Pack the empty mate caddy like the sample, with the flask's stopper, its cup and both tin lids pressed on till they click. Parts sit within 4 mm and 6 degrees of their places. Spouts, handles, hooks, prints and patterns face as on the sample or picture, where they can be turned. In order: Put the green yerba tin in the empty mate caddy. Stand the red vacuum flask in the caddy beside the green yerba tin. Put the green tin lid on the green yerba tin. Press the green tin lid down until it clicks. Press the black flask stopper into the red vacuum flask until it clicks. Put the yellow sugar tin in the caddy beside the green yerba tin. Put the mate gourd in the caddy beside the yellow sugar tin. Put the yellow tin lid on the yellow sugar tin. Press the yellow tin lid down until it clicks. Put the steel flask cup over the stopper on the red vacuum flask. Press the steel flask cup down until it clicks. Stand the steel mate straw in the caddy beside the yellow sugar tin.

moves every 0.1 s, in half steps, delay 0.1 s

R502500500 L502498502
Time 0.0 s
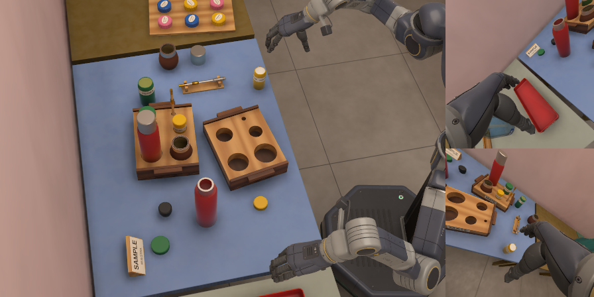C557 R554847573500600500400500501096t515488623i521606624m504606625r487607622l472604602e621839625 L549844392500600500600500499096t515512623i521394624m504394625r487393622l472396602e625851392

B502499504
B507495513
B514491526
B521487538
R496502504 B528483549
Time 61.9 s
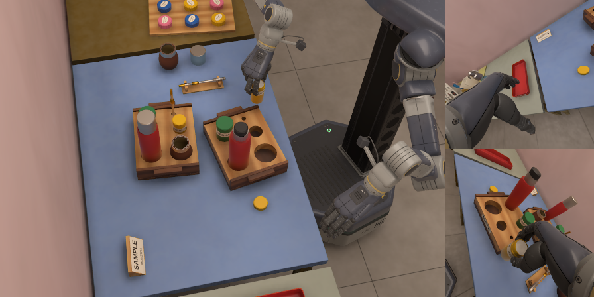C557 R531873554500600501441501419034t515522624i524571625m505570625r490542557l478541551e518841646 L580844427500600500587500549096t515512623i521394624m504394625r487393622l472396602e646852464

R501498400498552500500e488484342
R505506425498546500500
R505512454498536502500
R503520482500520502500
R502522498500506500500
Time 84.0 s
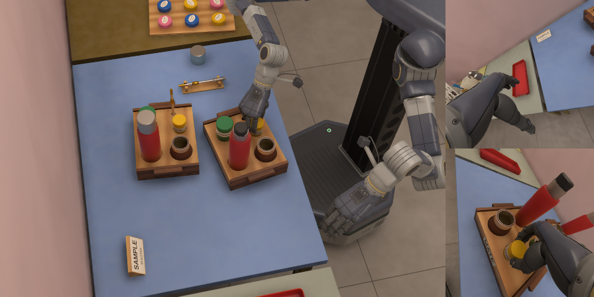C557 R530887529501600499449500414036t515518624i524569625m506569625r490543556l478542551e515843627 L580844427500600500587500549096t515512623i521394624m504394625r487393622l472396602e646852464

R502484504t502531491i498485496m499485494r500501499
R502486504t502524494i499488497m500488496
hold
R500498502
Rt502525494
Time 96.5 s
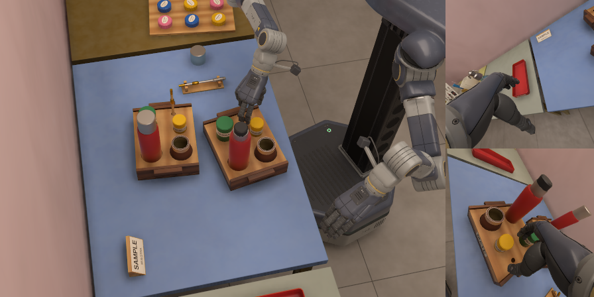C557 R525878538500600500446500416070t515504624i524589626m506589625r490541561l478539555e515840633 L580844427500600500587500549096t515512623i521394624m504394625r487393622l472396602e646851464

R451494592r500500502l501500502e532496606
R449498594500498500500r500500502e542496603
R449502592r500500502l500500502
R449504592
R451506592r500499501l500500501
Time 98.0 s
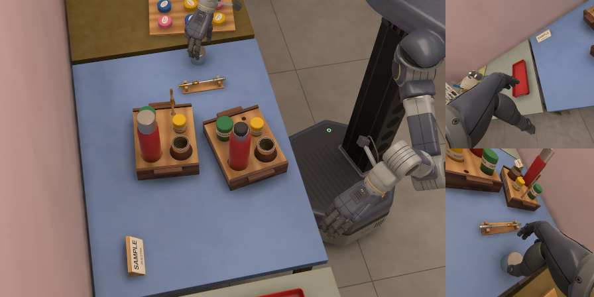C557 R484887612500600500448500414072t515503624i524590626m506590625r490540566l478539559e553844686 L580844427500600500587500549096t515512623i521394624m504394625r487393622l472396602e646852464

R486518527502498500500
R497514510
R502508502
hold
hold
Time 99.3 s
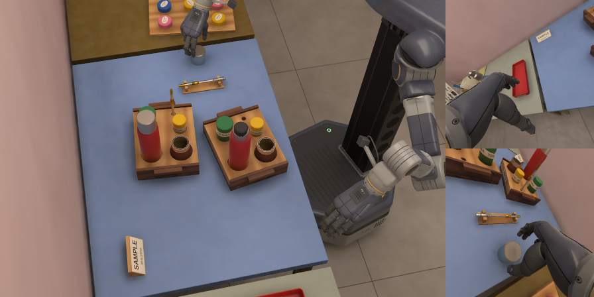C557 R481891616501600501449501414072t515503624i524590626m506590625r490540566l478539559e554846686 L580844427500600500587500549096t515512623i521394624m504394625r487393622l472396602e646852464

R502532500
R502538500t500506500i500496500m500495500
R502534500t500505500i500495500m500495500e504512496
R502520500t500505500m500495500
Rt500504500i500495500m500495500
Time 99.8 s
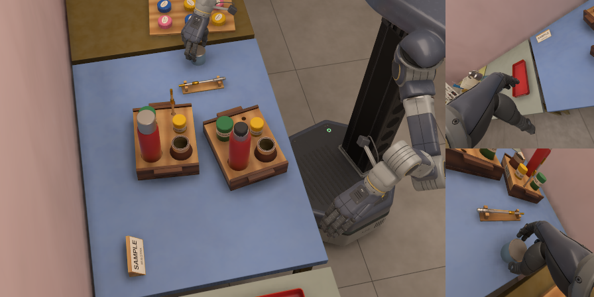C557 R481898616500600500449500414059t515510624i524585626m506584625r490540566l478539559e556850685 L580844427500600500587500549096t515512623i521394624m504394625r487393622l472396602e646851464

Rt500504500i500495500m500495500
Rt500504500i500495500m500495500
Rt500499500i500495500m500500499
Ri500498500m500501500
Rt501513499i499495499m500494499r500500499
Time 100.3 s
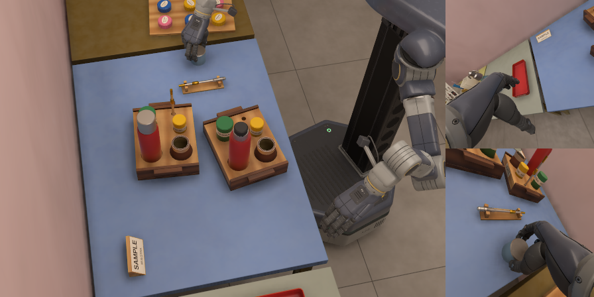C557 R482899616500600500449500414051t515513624i524578626m506579625r490540566l478539559e556850684 L580844427500600500587500549096t515512623i521394624m504394625r487393622l472396602e646852464

Rt502527495i499490498m500487497r500500497l501501498
Rt503535492i498484497m499483496
Rm499484495r500500497l501501497
Rt502533491i498482496m500482495r500500497
Rr500500497l500500498
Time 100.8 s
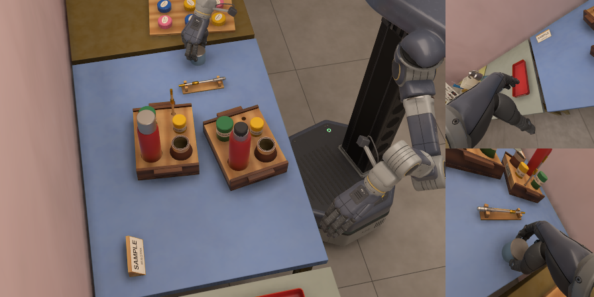C557 R481899616500600500449500414047t516515624i524577625m506577625r490540563l479540557e556850684 L580844427500600500587500549096t515512623i521394624m504394625r487393622l472396602e646851464

Rr500500497l500500498
hold
Rt503534491i498483497r500501497l500501498
hold
R502492500l500501498
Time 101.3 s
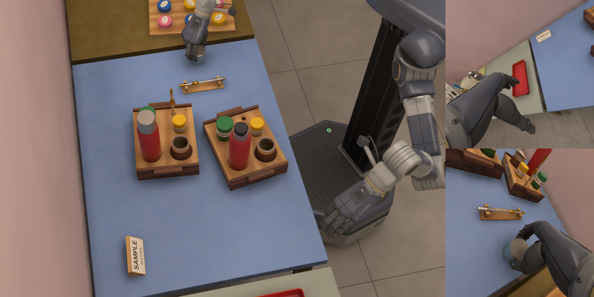C557 R481899616500600500449500414047t515515624i524576625m507577625r490541558l479541553e556850684 L580844427500600500587500549096t515512623i521394624m504394625r487393622l472396602e646851464

R504484496500498500500r499501498l500501498
R508476477500492500500
R515470457500488500500
R519458434500486500500e463478489
R524448420500484500500e453472483
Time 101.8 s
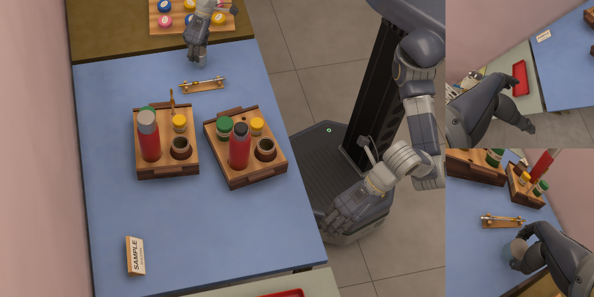C557 R483894609500600500455500411047t515515624i524576625m507577625r490542556l478542551e553849684 L580844427500600500587500549096t515512623i521394624m504394625r487393622l472396602e646851464

R526442414500484500500e446470478
R526440414498484500500e442468470
R526440414498484500500e441466464
R526440414500484500500e441468458
R526438416500484500500e440464452
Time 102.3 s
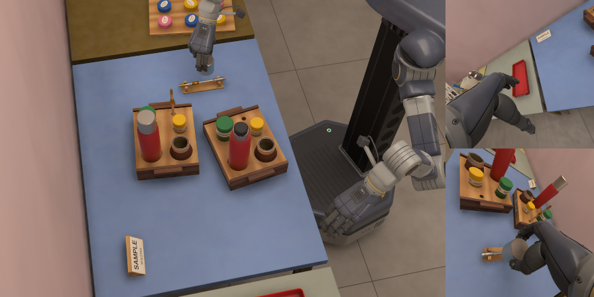C557 R490878586500600500469500405047t515515624i524576625m507577625r490542556l478542551e538840677 L580844427500600500587500549096t515512623i521394624m504394625r487393622l472396602e646851464

R526438416500484500500e442462446
R524438416498484500500e446460442
R524438416498484500500
R526438416500484500500
R528440414500484500500
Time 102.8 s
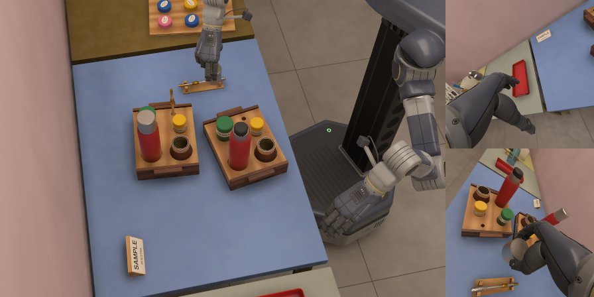C557 R496861562500600500484500401047t515515624i524576625m507577625r490542556l478542551e523829662 L580844427500600500587500549096t515512623i521394624m504394625r487393622l472396602e646852464

R526442414498484500500e462458419
R526444414498486500500
R528444414500486502500
R530446412500484502500
R530452412498484500500e489464409
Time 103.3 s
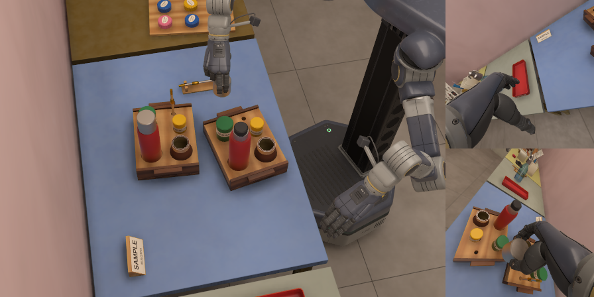C557 R503846537499600500499500400047t515515624i524576625m507577625r490542556l478542551e513818639 L580844427500600500587500549096t515512623i521394624m504394625r487393622l472396602e646852464

R529454410498486500500
R531458407500486500500
R533464407500486500500
R532472411498488500500e517476406
R530482422498490500500
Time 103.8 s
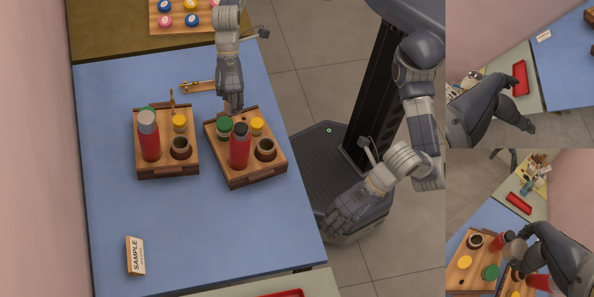C557 R512835511500600500513500401047t515515624i524576625m507577625r490542556l478542551e513810612 L580844427500600500587500549096t515512623i521394624m504394625r487393622l472396602e646852464

R522494444498494502500
R512504469
R503514490
R502518502
R500512506
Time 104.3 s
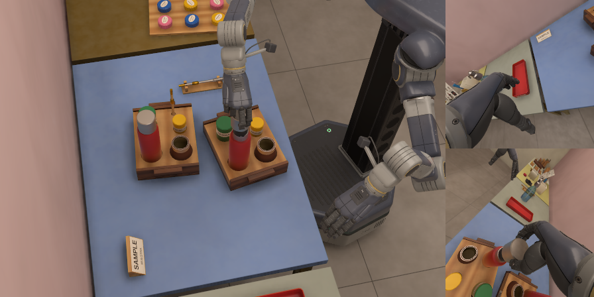C557 R516836500499600500516500401047t515515624i524576625m507577625r490542556l478542551e517808598 L580844427500600500587500549096t515512623i521394624m504394625r487393622l472396602e646852464

R500502504
hold
hold
hold
hold
R500498506
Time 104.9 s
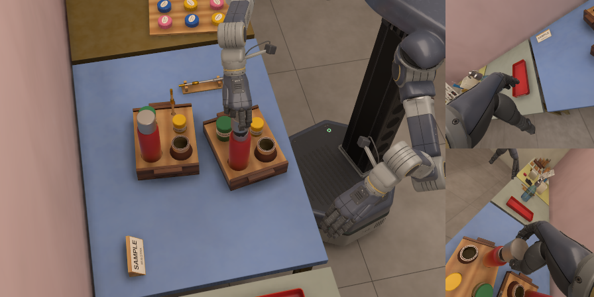C557 R516837500499600500516500401047t515515624i524576625m507577625r490542556l478542551e516809599 L580844427500600500587500549096t515512623i521394624m504394625r487393622l472396602e646852464

hold
hold
hold
R502510504
R502522504500500498500
R502530504
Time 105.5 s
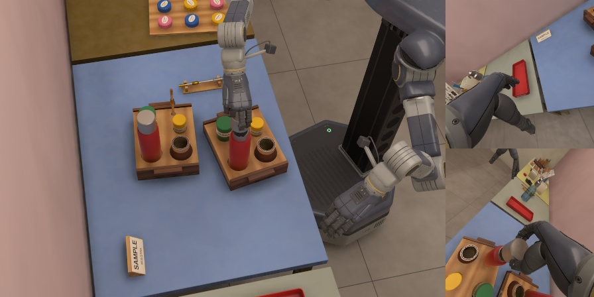C557 R516838500499600500516500401047t515515624i524576625m507577625r490542556l478542551e516810599 L580844427500600500587500549096t515512623i521394624m504394625r487393622l472396602e646852464

R502532502
R502532502t504534491m499482495r500501500e498514502
R500530504e498512502
R500528504e498514502
R500524504
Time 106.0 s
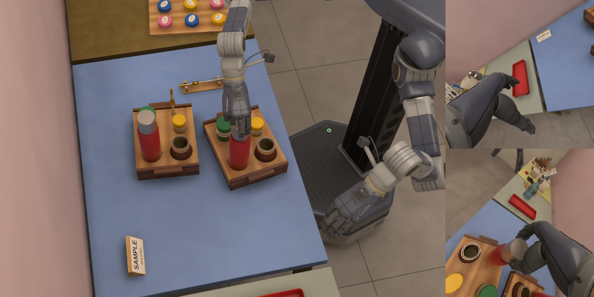C557 R516847500500600500516500401046t516515624i524576625m506577625r490542556l478542551e515815601 L580844427500600500587500549096t515512623i521394624m504394625r487393622l472396602e646852464

R500514504
hold
hold
hold
R500510504
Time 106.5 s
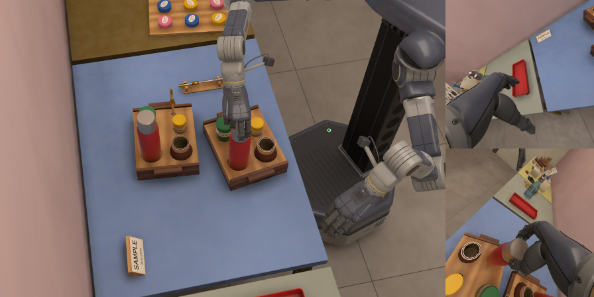C557 R516850500500600500516499401046t516515624i524576625m506577625r490543556l478542551e515816601 L581844427500600500587500549096t515512623i521394624m504394625r487393622l472396602e646852464

R500518504
R498524504
R498530504
R498536504
R498538504
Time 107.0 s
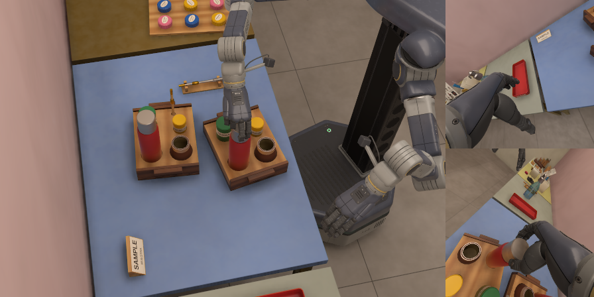C557 R516851500500600498516498401046t517515624i524576625m506576625r490543556l478542551e515818601 L581844427500600500587500549096t515512623i521394624m504394625r487393622l472396602e646852464

hold
hold
R496514504
R496504504
R496494504
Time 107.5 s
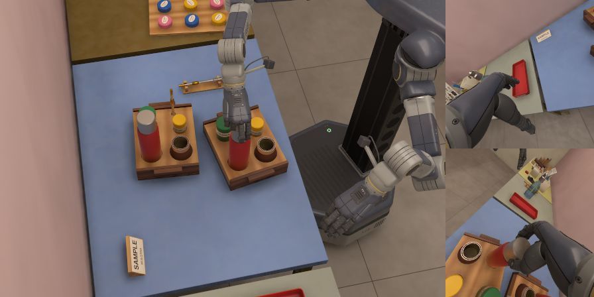C557 R516852500500600499516499401046t518515625i524575625m506576625r490543556l478542551e515819601 L581844427500600500587500549096t515512623i521394624m504394625r487393622l472396602e646852464

R498484506
R502480506
R502482504
R502488504
hold
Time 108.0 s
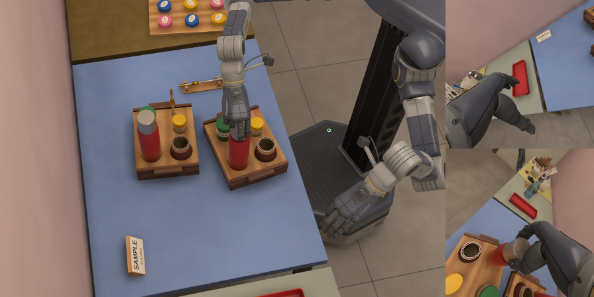C557 R516849500500600500516500401046t518515625i524575625m506576625r490543556l478542551e515817601 L580844427500600500587500549096t515512623i521394624m504394625r487393622l472396602e646852464

hold
hold
R502490504e502490498
R502480504e502486496
R500466502e503482492
R502460502e504478494
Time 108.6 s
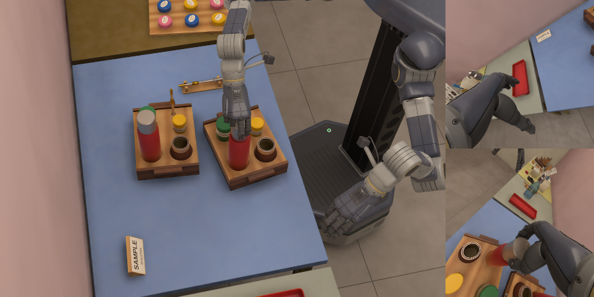C557 R516847500500600500516500401046t518515625i524575625m506576625r490543556l478542551e515815601 L580844427500600500587500549096t515512623i521394624m504394625r487393622l472396602e646852464

R502466502500500502500
R502474502
hold
R502494502
hold
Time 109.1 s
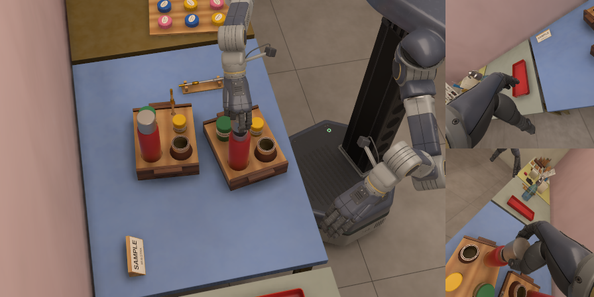C557 R516840500499600500516500401046t518515625i524575625m506576625r490543556l478542551e516811600 L580844427500600500587500549096t515512623i521394624m504394625r487393622l472396602e646851464

hold
R500510504496500500500
R500522504492500503500
R500528504
R500528502
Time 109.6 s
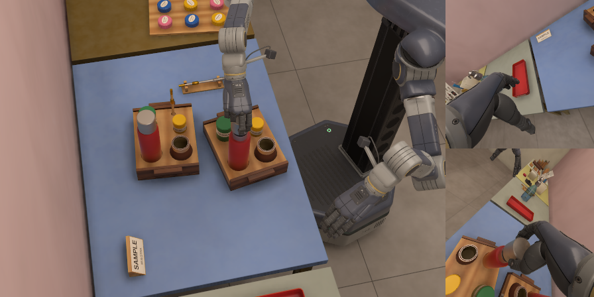C557 R516843500498600497516497401046t518515625i524575625m506576625r490543556l478542551e515813601 L580844427500600500587500549096t515512623i521394624m504394625r487393622l472396602e646851464

R500530502
R502532502
R502532504
R500536504
R498520502
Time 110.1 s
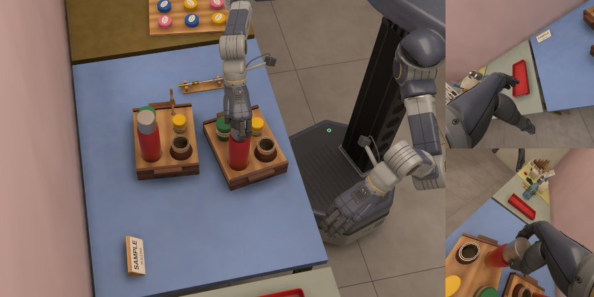C557 R516851500498600497516497401046t518515624i524575625m506577625r490543556l478542551e515817602 L581844427500600500587500549096t515512623i521394624m504394625r487393622l472396602e646851464

hold
hold
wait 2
Rt500526495i499488498m500486496
R500496502t500509499i500496499m500495499
R500494504t500499500i500501500m500501500
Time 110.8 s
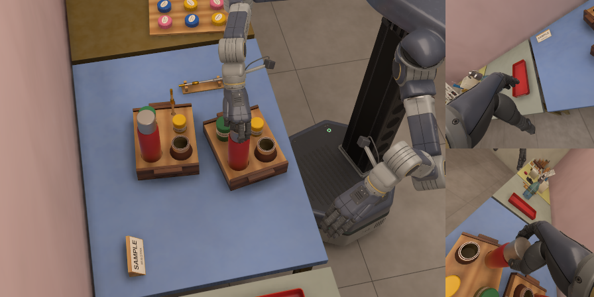C557 R516852500498600496516497401046t518515625i524575625m506577625r490543556l478542551e514819603 L580844427500600500587500549096t515512623i521394624m504394625r487393622l472396602e646851464

R500490504t500499500i500502500m500502500
R500484504t500498500i500503500m500503500e502486496
R500480502502500498500t500497500i500504500m500504500e502484494
R500474502t499494499i499507500m500507500r500500503l501498502e503480492
R500470504504500498500t498496500m500504500r500499504l501497503e505484486
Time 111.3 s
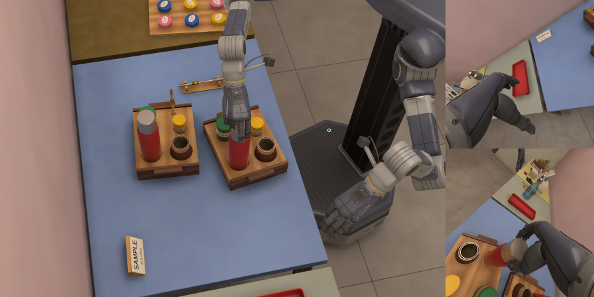C557 R516849500499600497516497401054t518511625i524579625m506580625r490543556l478542551e515817602 L580844427500600500587500549096t515512623i521394624m504394625r487393622l472396602e646851465

R498472504t498499500r500498507l500499504e505486490
R498474502t498501500i500501500l500499503e503486492
Rr500501503
R500496504t499501500r500500502l500500502
Rr500500502l501500502
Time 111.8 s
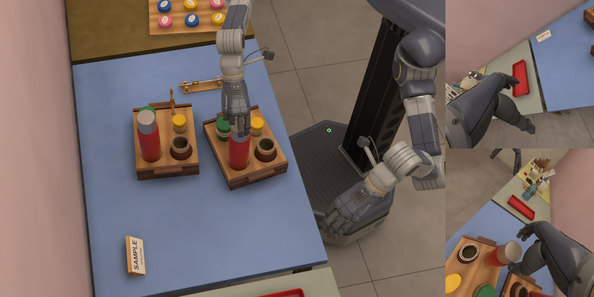C557 R515843500500600499516499401061t515508624i524584625m506585625r490541563l478539556e515813600 L580844427500600500587500549096t515512623i521394624m504394625r487393622l472396602e646851465

hold
Rt500504500i500496500m500496500r500499501l501500503
Rt500512500i500488500m500488500l500500502
Rt500512500i500488500m500488500
Rt500511500i500488500m500488500
Rt500509500i500495500m500495500
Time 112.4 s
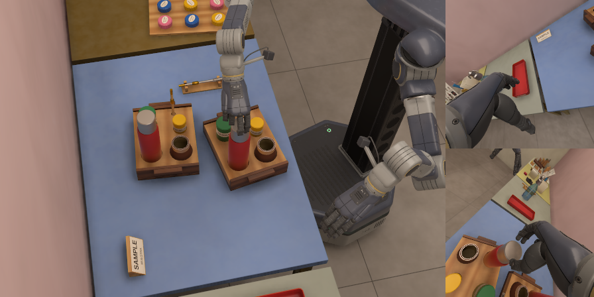C557 R515843500500600499516499401041t515518625i524574626m506574626r490540566l479539559e515813600 L580844427500600500587500549096t515512623i521394624m504394625r487393622l472396602e646851465

Rt500503500i500495500m500495500
Rt500504500i500497500
Rt500503499i500497499m500497499
Rt501512497i499493499m500493498r500501498l500501498
Rt500501500i500500501m500499500r500501500l501500500
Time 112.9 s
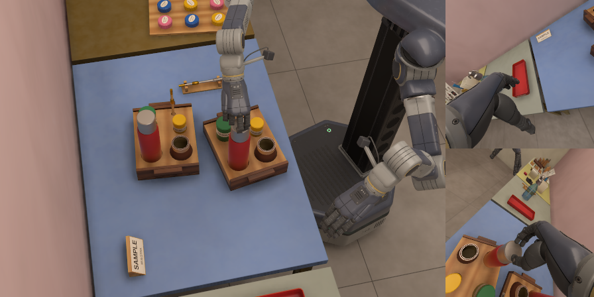C557 R515843500500600499516499401025t515527624i524566625m506566625r490540566l479539559e515813600 L580844427500600500587500549096t515512623i521394624m504394625r487393622l472396602e646851465

Ri500502501r500500501
Rm500503501l500500501
hold
hold
R502504504
R502510504
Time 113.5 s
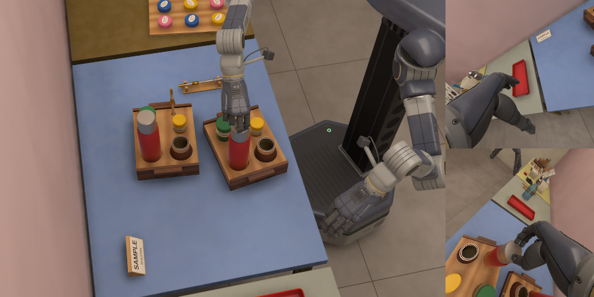C557 R515843500500600499516499401023t515528624i523566626m506566625r490540566l478539559e515813600 L580844427500600500587500549096t515512623i521394624m504394625r487393622l472396602e646851465

R500516504
R500518504502500500500
R500524502
R498532502
R496538502
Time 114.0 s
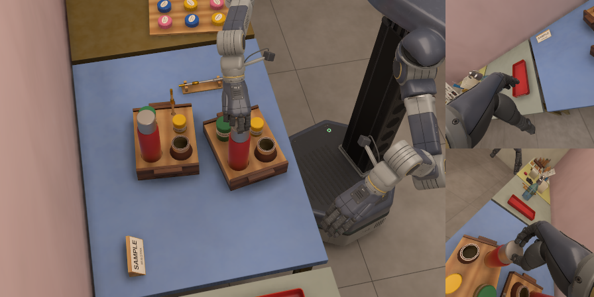C557 R516844500500600499516499401023t515528624i523566626m506565625r490540566l478539559e515814600 L581844427500600500587500549096t515512623i521394624m504394625r487393622l472396602e646851465

R498542504
R498544504i501500500
R498542502
R498530502
R498518504t500500501
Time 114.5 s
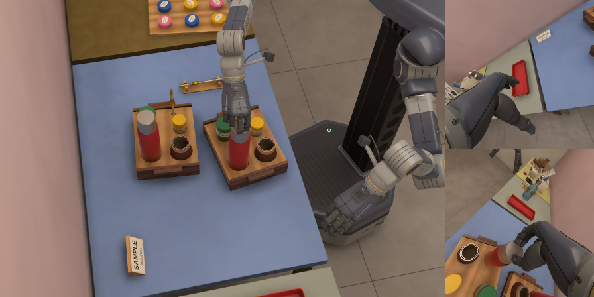C557 R516844500500600499516499401023t515528624i524566625m506566625r490540566l478539559e515814600 L581844428500600500587500549096t515512623i521394624m504394625r487393622l472396602e646851465

R498506504t500502500i500498499m500499499
R500496504t500506499i499496499m500497499r500500498l501500498
R502490504t500508498m500496499r500500497
R502488504t499498501i500502501m500502501r500500501l500500501
R502490506r500500502
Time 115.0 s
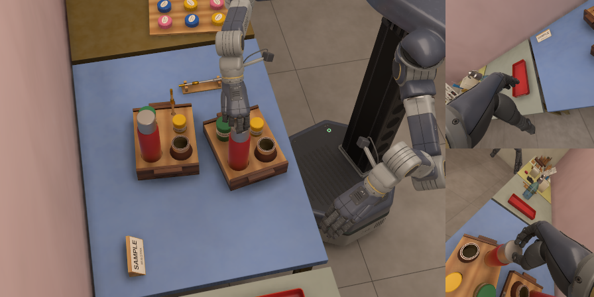C557 R515844500500600500516500401015t515532623i523563624m506563624r490540564l479539558e515814599 L580845427500600500587500549096t515512623i521394624m504394625r487393622l472396602e646851464

Rt500495501
hold
hold
hold
hold
Rt500492500i500508500m500508500
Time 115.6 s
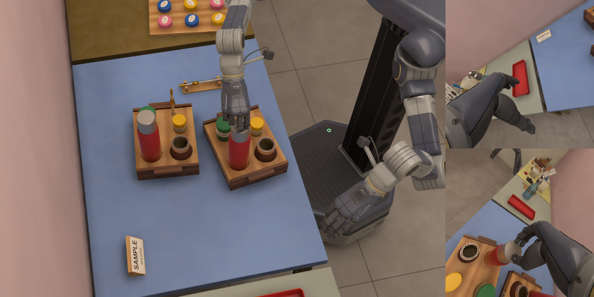C557 R515843500500600500516500401023t515528624i524566626m506566625r490540566l478539560e515813600 L580844427500600500587500549096t515512623i521394624m504394625r487393622l472396602e646851464

Rt500483500i500516500m500516500
Rt500479500i500520500m500520500
hold
hold
hold
